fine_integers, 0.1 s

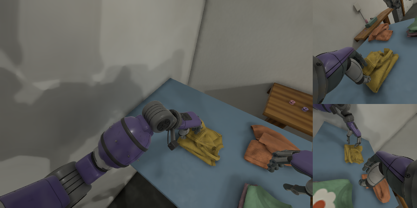R 298 -303 142, 8 4 -100, 88 47 9, 31, tips 15 24 124, 21 70 125, 4 70 125, -12 70 121. L 445 -81 62, 10 -14 -98, -54 82 -17, 35, tips 15 -22 125, 21 -72 126, 4 -72 126, -12 -73 122. Base. Head 8 48. Camera 152 11 544, 66 9 -74, 14 -99 0
29787,-30325,14221,15946,26487,1189,3087,1510,2389,12445,2093,6955,12508,374,6997,12529,-1215,7049,12126,44531,-8127,6195,-8880,29463,-2564,3492,1451,-2184,12458,2089,-7178,12551,418,-7174,12564,-1229,-7263,12196,0,0,0,1389,8361

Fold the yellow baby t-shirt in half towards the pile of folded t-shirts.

29787,-30321,14216,15947,26488,1190,3080,1534,2311,12455,2090,6949,12509,395,7051,12520,-1244,6975,12155,44532,-8141,5597,-8875,29471,-2694,3484,1466,-2178,12456,2086,-7183,12549,421,-7180,12561,-1227,-7268,12192,3,-4,0,1389,8361
